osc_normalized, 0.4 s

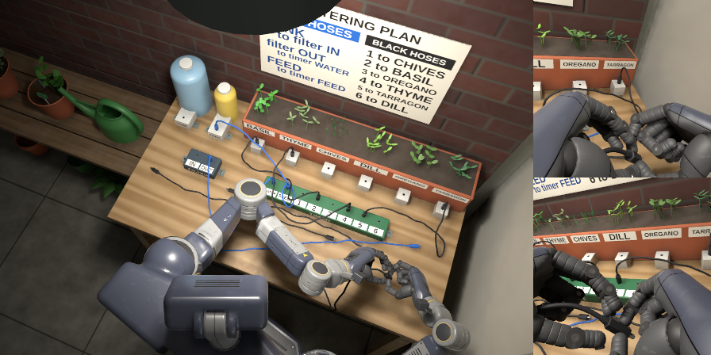R 433 -215 1030, -19 74 -64, 97 25 0, 2, tips 18 34 106, 19 57 107, 6 45 63, -10 42 56, -22 42 51. L 426 -203 1058, 18 -73 -66, -97 -24 -1, 21, tips 15 -29 125, 24 -65 126, 6 -65 125, -10 -40 66, -22 -39 60. Base. Camera -10 -162 2372, 33 27 -91, 60 -80 -2

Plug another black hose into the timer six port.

[0.000, 0.000, 0.000, 0.000, 0.000, 0.000, 1.00, 0.000, 0.000, 0.000, 0.000, 0.000, 0.000, 0.000, 0.000, 0.000, 0.000, 0.000, 0.000, 0.000, 0.000, 0.000, 0.000, 0.000, 0.000, 0.000, 0.000, 0.000, 0.78, -0.001, -0.039, 0.000, 0.002, 0.040, 0.001, 0.000, 0.032, -0.001, 0.000, 0.000, 0.000, 0.000, 0.000, 0.000, 0.000, 0.000, 0.000]
